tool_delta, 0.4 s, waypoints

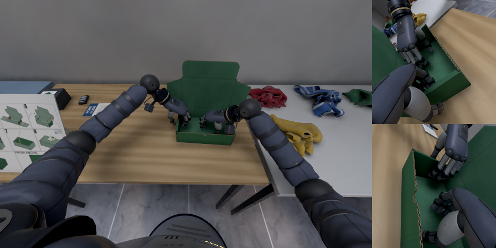R 108 494 393, -6 100 4, -81 -8 59, 45, tips 15 17 125, 21 77 125, 4 77 125, -13 78 122, -27 80 109. L -33 475 419, 0 100 0, -100 0 9, 30, tips 14 -24 124, 19 -69 125, 4 -70 125, -12 -69 121, -27 -71 110. Base. Head 8 49. Camera 1302, 0 75 66, 100 0 0

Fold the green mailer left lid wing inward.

R500500500500500500499t500500500i500499499m500501500r500500500l500500500 L501501479500500500516t501508500i501492500m500493500r499491500l499491500 B500500500 E499500
